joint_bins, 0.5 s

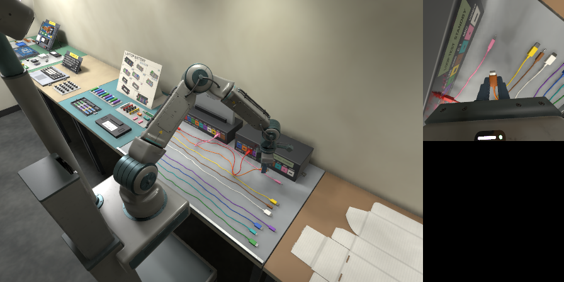R joints -4 51 -46 99 46 51 -5, 530 -246 87, 0 0 -100, -84 -55 1, 16. Torso joints 542. Base. Camera -180 -532 890, 58 49 -66, 64 -77 -1

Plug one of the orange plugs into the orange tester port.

109 116 145 137 111 114 89 0 128 128 128 128
